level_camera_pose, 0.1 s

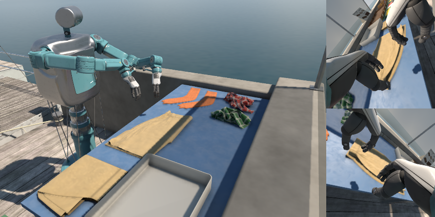R -195 608 1360, 0 100 0, 60 0 -80, 32, tips 15 23 124, 21 70 125, 4 70 125. L -64 607 1396, 0 100 0, -9 0 100, 43, tips 15 -18 125, 21 -76 125, 4 -76 125. Base. Camera 752, -1 46 89, 100 3 0
R451652590500600500560500420032t500500500i500500500m500500500 L484652599500600500491500600043t500500500i500500500m500500500 B500500500

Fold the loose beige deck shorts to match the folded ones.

R452652590500600500560500420032i500501500 L484652599500600499491501600043 B512538468
